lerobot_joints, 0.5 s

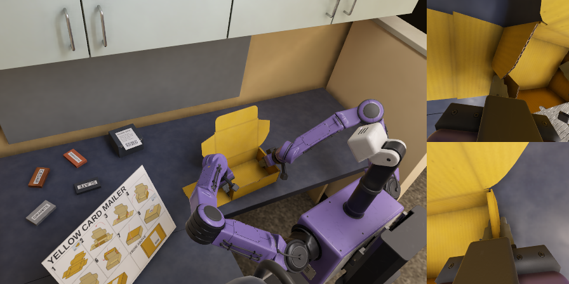R joints 135 20 46 120 -83 -61 118, 500 -80 24, 52 -4 -85, -8 -100 0, 13. L joints 129 49 45 110 -34 -66 53, 472 159 27, -2 -37 -93, -6 -93 37, 0. Torso joints 536. Base. Camera -154 815 1188, 53 -47 -71, -57 -81 11
{"right_j1.pos": 134.5, "right_j2.pos": 20.1, "right_j3.pos": 45.8, "right_j4.pos": 119.8, "right_j5.pos": -82.6, "right_j6.pos": -60.8, "right_j7.pos": 118.3, "right_grip.pos": 14, "left_j1.pos": 129.0, "left_j2.pos": 49.3, "left_j3.pos": 45.0, "left_j4.pos": 110.1, "left_j5.pos": -33.8, "left_j6.pos": -65.6, "left_j7.pos": 53.0, "left_grip.pos": 0, "t1.pos": 536.3, "forward.pos": 0.0, "left.pos": 0.0, "turn_left.pos": 0.0}

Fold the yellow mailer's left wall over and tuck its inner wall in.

{"right_j1.pos": 134.1, "right_j2.pos": 18.8, "right_j3.pos": 44.6, "right_j4.pos": 120.4, "right_j5.pos": -87.6, "right_j6.pos": -60.6, "right_j7.pos": 122.6, "right_grip.pos": 4, "left_j1.pos": 135.0, "left_j2.pos": 50.7, "left_j3.pos": 39.6, "left_j4.pos": 103.3, "left_j5.pos": -34.8, "left_j6.pos": -82.7, "left_j7.pos": 52.6, "left_grip.pos": 0, "t1.pos": 536.6, "forward.pos": 0.0, "left.pos": 0.0, "turn_left.pos": 0.0}
